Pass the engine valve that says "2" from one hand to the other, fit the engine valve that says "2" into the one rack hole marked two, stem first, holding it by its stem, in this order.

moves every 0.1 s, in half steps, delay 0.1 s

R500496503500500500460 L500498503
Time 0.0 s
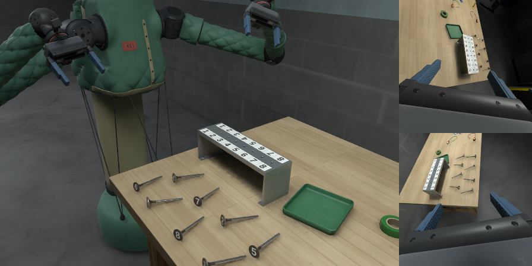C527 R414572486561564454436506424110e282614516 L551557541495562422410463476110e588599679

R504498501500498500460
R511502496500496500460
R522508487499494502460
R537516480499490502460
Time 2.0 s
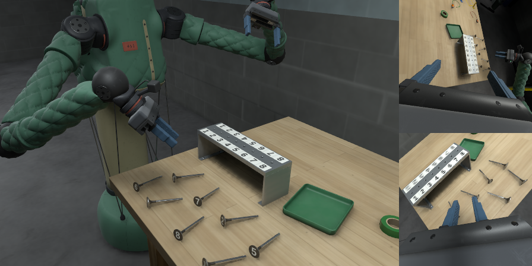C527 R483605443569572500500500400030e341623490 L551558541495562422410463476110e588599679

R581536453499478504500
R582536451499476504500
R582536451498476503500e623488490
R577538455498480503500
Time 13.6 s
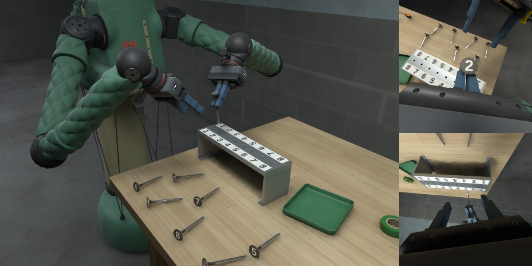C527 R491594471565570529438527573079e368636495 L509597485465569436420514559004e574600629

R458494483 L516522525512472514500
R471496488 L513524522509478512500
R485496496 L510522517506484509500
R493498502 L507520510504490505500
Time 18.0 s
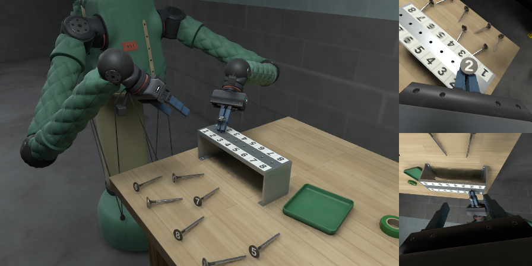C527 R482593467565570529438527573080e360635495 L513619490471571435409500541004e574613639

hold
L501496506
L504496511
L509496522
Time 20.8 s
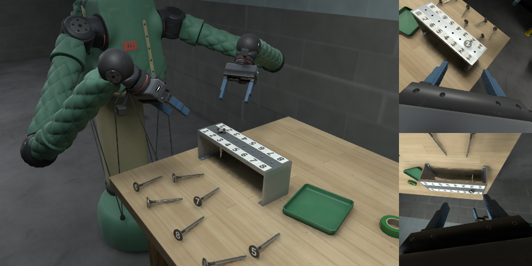C527 R482593467565570529438527573080e360635495 L525604518471571435409500540079e584605664

done
